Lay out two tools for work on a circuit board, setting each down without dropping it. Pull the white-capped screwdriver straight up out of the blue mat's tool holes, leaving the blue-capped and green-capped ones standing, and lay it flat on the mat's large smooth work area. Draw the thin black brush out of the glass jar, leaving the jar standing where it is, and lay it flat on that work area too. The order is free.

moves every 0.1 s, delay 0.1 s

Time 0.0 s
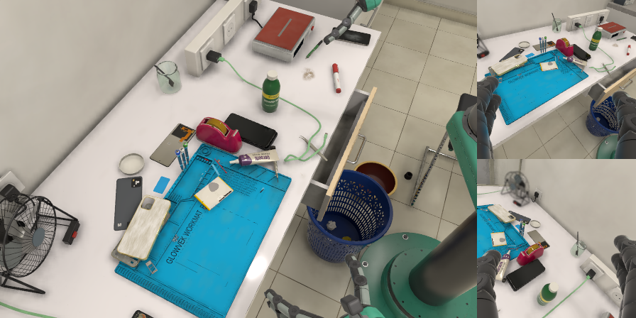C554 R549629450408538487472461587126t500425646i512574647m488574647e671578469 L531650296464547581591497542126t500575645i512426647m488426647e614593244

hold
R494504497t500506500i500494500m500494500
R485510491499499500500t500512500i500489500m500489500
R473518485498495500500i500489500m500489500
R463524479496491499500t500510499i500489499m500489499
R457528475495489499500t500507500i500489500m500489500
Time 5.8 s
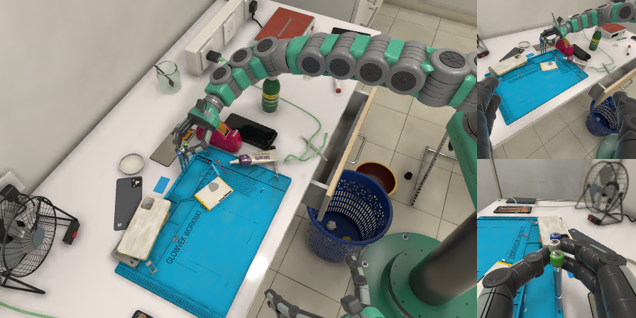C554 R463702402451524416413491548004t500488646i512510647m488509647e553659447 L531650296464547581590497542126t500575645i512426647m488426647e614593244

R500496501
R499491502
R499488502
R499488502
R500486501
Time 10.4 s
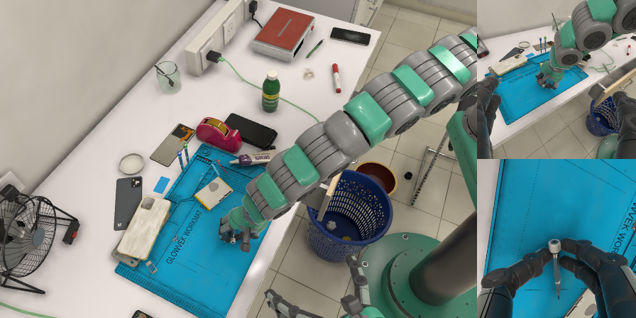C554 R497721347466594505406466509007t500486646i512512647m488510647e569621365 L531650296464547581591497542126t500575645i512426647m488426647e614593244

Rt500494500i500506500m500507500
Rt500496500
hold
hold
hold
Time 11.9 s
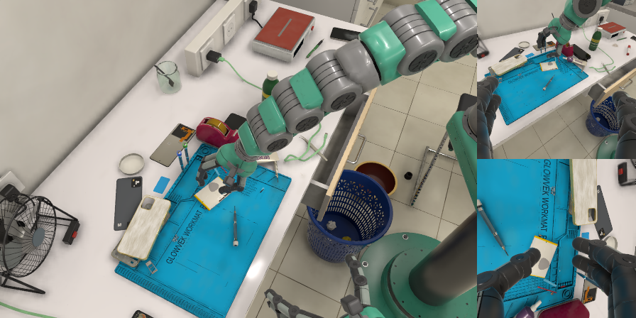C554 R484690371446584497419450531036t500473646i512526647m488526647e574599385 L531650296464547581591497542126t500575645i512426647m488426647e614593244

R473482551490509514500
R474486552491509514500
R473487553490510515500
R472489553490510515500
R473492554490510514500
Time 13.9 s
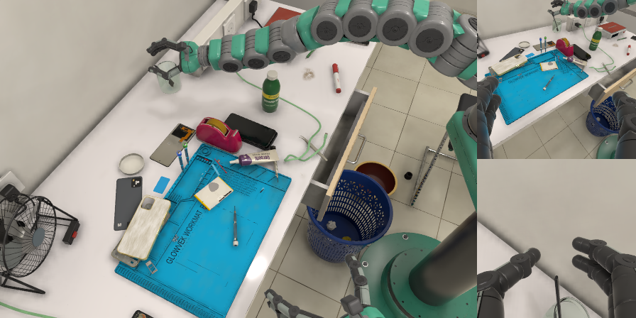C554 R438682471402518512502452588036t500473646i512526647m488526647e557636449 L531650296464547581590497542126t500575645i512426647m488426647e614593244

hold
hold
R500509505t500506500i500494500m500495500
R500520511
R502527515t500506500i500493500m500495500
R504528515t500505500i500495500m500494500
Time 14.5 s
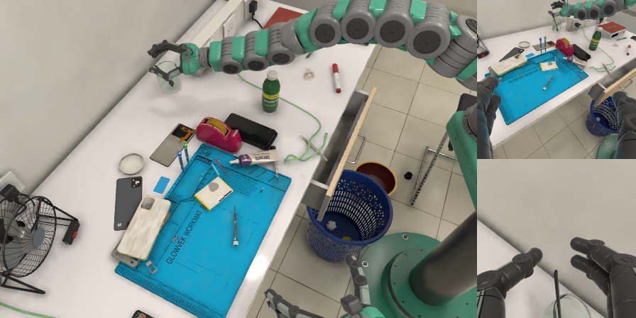C554 R437686473402518512502452588029t500476646i512523647m488523647e557639450 L531650296464547581590497542126t500575645i512426647m488426647e614593244

R504524512t500505498i500496498m500497499
R503517508t500502500i500498500m500498500
R501507504t500501500i500499500m500499500
R500502501
Rm500499500
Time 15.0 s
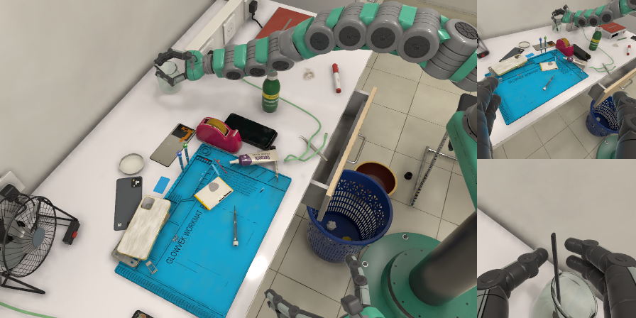C554 R439696478402518512502452588019t500481645i512518647m488519647e556647454 L531650296464547581590497542126t500575645i512426647m488426647e614593244

hold
Rt500503500i500496500m500497500
Rt500505500i500494500m500495500
Rt500505500m500495500
Rt500505500i500494500m500495500
Rt500505500i500494500m500495500
Rt500505500i500494500m500495500
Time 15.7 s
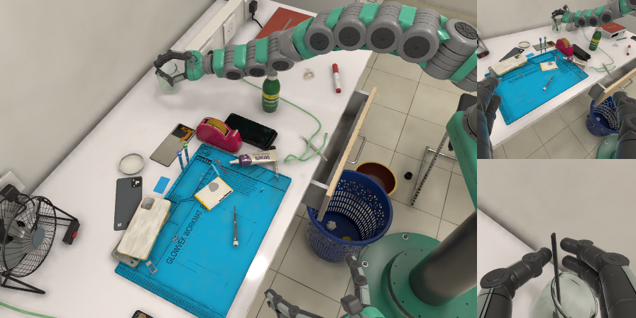C554 R439696478402518512502452588009t500487646i512512647m488513647e556647454 L531650296464547581591497542126t500575645i512426647m488426647e614593244

Rt500505500i500494500m500495500
Rt500501500i500498499m500495500
Rt500502499i500497499m500499500
Rt500506497i500495497m500497498
Rt500508497i500494498m500497498
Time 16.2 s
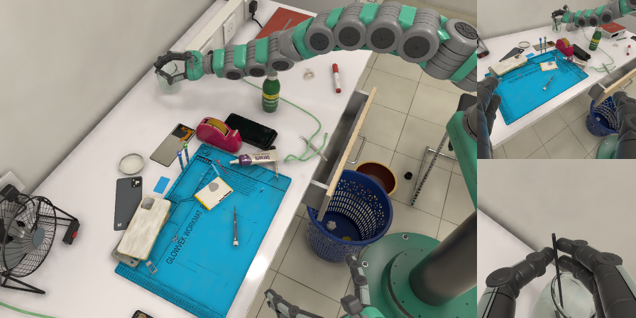C554 R439696478402518512502452588001t500489646i512508647m488509647e556647454 L531650296464547581591497542126t500575645i512426647m488426647e614593244

Rm500496498
hold
Rm500495498
hold
R500499500
R500492499499500501500
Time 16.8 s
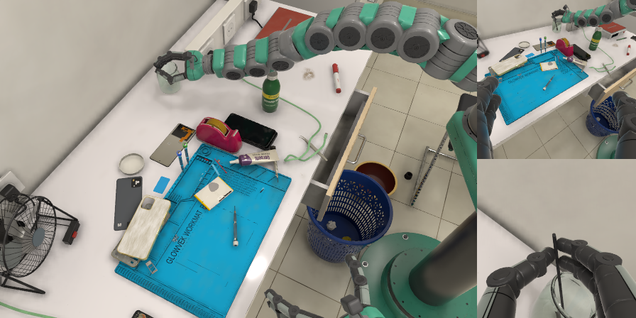C554 R439696478402518512502452588000t500491646i512507647m488509647e556647454 L531650296464547581590497542126t500575645i512426647m488426647e614593244

R500484499497500501500
R500472499494500502500
R499461499491500503500
R499452499491500503500
R499448497493500502500
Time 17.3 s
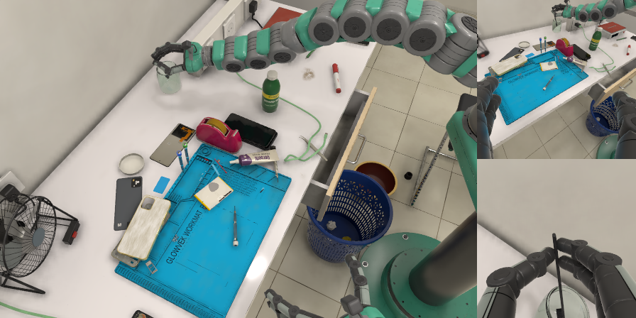C554 R439685478402516511504459591000t500491646i512507647m488509647e558639455 L531650296464547581591497542126t500575645i512426647m488426647e614593244

R499455498
R499469498
R500484499
hold
hold
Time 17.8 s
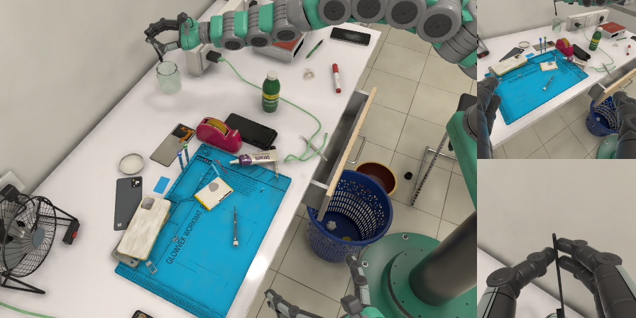C554 R438665476402515510504465594000t500491646i512507647m488509647e561625454 L531650296464547581591497542126t500575645i512426647m488426647e614593244

hold
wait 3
Re501505498
R501500497
R505500487
R509498472502498499500 L500500500
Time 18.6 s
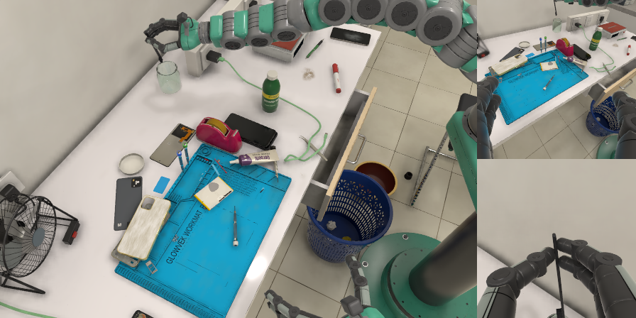C554 R439665476402515510504465594000t500491646i512507647m488509647e561626454 L531650296464547581590497542126t500575645i512426647m488426647e614593244

R513498456505496495500
R517501446508493492500 L500500500
R519501441510491490500
R520502439511490488500
R520505439511489487500e511475476
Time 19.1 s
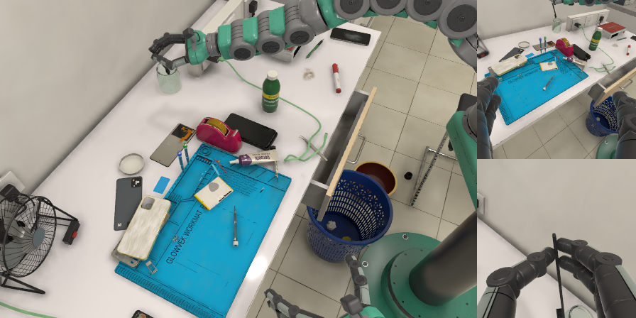C554 R446665453403522503493456589000t500491646i512507647m488509647e567616444 L531650296464547581591497542126t500575645i512426647m488426647e614593244

R520504439512488488500
R520509440512489487500
R520509441512490487500 L500500500
R519508447510491489500
R516507455509491491500
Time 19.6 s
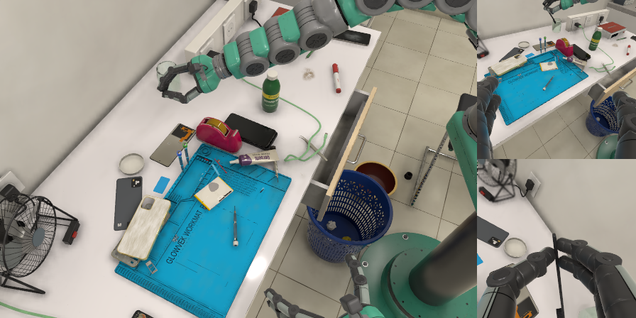C554 R455668421410543492466443575000t500491646i512507647m488509647e571604429 L531650296464547581591497542126t500575645i512426647m488426647e614593244

R516509455509491490500
R518512447510491489500 L500500500
R520515441511490488500
R519515441512490488500
R519515441512490488500 L500500500
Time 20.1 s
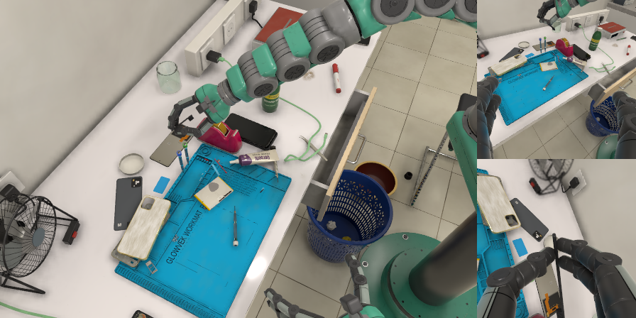C554 R464674395421560487445439557000t500491646i512507647m488509647e574601415 L531650296464547581591497542126t500575645i512426647m488426647e614593244

R518517442512490488500
R518520442512489488500 L500500500
R518521443512490488500
R518521444512490488500
R518525443513490488500
